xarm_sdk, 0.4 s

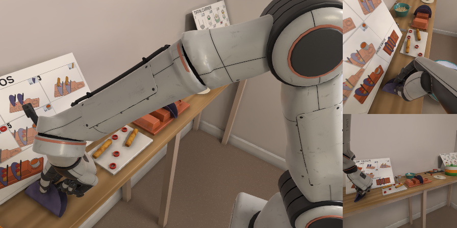R 665 111 908, 52 34 -79, -21 -84 -50, 0, tips 21 56 176, 34 76 178, 9 75 176, -14 57 90, -30 56 81. Base. Camera 267 397 1491, 23 -76 -60, -93 -35 9
arm.set_servo_cartesian([665.4, 110.6, 907.9, -147.7, -21.4, -26.7])
arm.set_gripper_position(0)
arm.move_thumb(21.1, 55.8, 176.2)
arm.move_index(34.2, 75.7, 178.1)
arm.move_middle(8.9, 75.4, 176.3)
arm.move_ring(-13.9, 57.1, 90.1)
arm.move_little(-30.0, 56.3, 81.3)
base.move(0.0, 0.0, 0.0)

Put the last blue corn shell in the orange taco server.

arm.set_servo_cartesian([650.4, 51.1, 941.6, -155.6, -22.7, -23.7])
arm.move_thumb(22.3, 64.7, 173.6)
arm.move_index(31.9, 69.7, 176.3)
arm.move_middle(8.9, 71.9, 175.5)
arm.move_ring(-13.8, 58.1, 83.8)
arm.move_little(-29.7, 57.9, 76.2)
